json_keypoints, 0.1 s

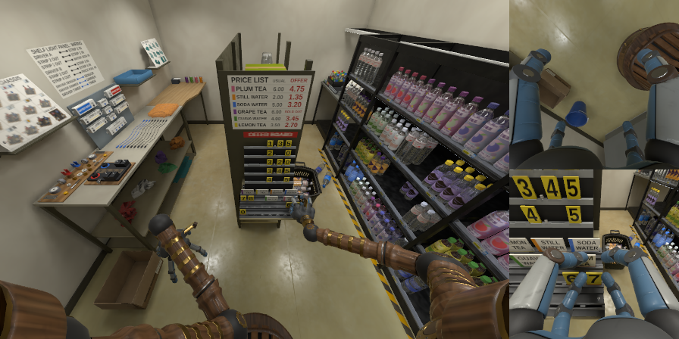R 763 -275 97, 93 0 -37, -26 -71 -65, 44, tips 0 -29 179, 31 0 179, 0 34 179, -34 0 179. L 444 354 99, 0 0 -100, 0 -100 0, 195, tips 0 110 179, 110 0 179, 0 -110 179, -110 0 179. Base. Head 0 43. Camera 118 -2 974, 73 0 -68, 0 -100 0
{"right": {"points": [651.9, -274.6, 141.5, 771.7, -252.2, 117.8, 754.8, -297.6, 75.9], "thumb": [0.0, -29.5, 179.1], "index": [31.4, 0.0, 178.6], "middle": [0.2, 34.1, 178.9], "ring": [-34.0, 0.2, 178.8]}, "left": {"points": [444.6, 353.7, 218.8, 444.4, 246.3, 98.5, 444.4, 461.7, 99.0], "thumb": [0.0, 109.7, 178.8], "index": [109.8, 0.0, 178.8], "middle": [0.0, -109.8, 178.8], "ring": [-109.8, 0.0, 178.8]}, "base": [0.0, 0.0, 0.000], "head": [-0.001, 0.749]}

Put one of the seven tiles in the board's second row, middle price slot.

{"right": {"points": [651.9, -274.5, 139.4, 771.5, -252.9, 115.0, 755.1, -296.8, 74.5], "thumb": [0.0, -27.1, 178.6], "index": [28.4, 0.0, 178.5], "middle": [0.3, 32.7, 178.4], "ring": [-33.0, 0.2, 178.3]}, "left": {"points": [444.8, 354.1, 218.5, 444.7, 246.6, 98.4, 444.7, 462.0, 98.6]}, "base": [0.0, -0.1, 0.000], "head": [-0.002, 0.750]}
